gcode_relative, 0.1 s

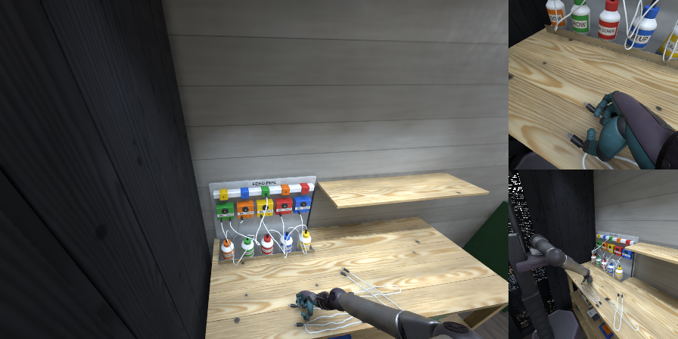R 393 -127 28, -28 46 -85, 96 11 -25, 13, tips 17 27 106, 17 68 108, 6 44 74, -10 41 66, -21 39 60. Base. Camera 32 140 1008, 87 -11 -47, -13 -99 0

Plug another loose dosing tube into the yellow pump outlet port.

G91 G1 X8.9 Y-0.1 Z3.3 A1.6 B-3.7 C-0.2 S13.4
